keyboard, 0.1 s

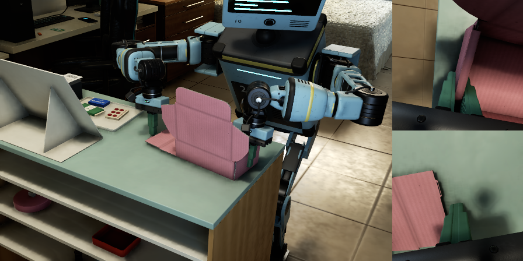R -122 708 1428, 3 99 -13, -81 10 58, 0. L 175 695 1213, -8 99 -6, -81 -2 59, 9. Base. Camera 726, 1 44 90, 100 -3 0

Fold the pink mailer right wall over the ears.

R> d1 s1 L> r1 i1 j1 x9
